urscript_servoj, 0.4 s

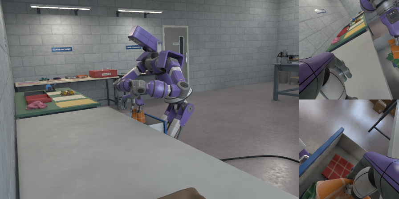R joints 80 23 -86 124 54 -82 6, 283 35 811, 1 -33 -94, -2 94 -33, 0, tips 14 41 123, 23 52 126, 4 53 125, -13 47 122. L joints 45 55 -14 101 -81 71 125, 467 239 891, 8 -22 -97, -34 91 -24, 46, tips 15 -16 124, 21 -77 125, 4 -77 125, -12 -78 122. Torso joints 415. Base. Camera 1126 1773 1257, -47 -86 -18, -87 48 -5
servoj([1.4016, 0.3974, -1.4989, 2.1597, 0.9342, -1.4298, 0.0966]) # right
rq_move(255) # right
set_thumb([0.014, 0.041, 0.123]) # right
set_index([0.023, 0.052, 0.126]) # right
set_middle([0.004, 0.053, 0.125]) # right
set_ring([-0.013, 0.047, 0.122]) # right
servoj([0.7893, 0.9648, -0.2493, 1.7647, -1.4170, 1.2318, 2.1829]) # left
rq_move(133) # left
set_thumb([0.015, -0.016, 0.124]) # left
set_index([0.021, -0.077, 0.125]) # left
set_middle([0.004, -0.077, 0.125]) # left
set_ring([-0.012, -0.078, 0.122]) # left
set_torso([0.415])
set_base([0.000, 0.000, 0.0000])

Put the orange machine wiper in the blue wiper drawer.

servoj([1.4207, 0.3519, -1.5275, 2.1228, 0.9499, -1.4889, 0.0880]) # right
set_thumb([0.019, 0.071, 0.107]) # right
set_index([0.018, 0.029, 0.115]) # right
set_middle([0.005, 0.043, 0.120]) # right
set_ring([-0.012, 0.048, 0.122]) # right
set_thumb([0.015, -0.017, 0.124]) # left
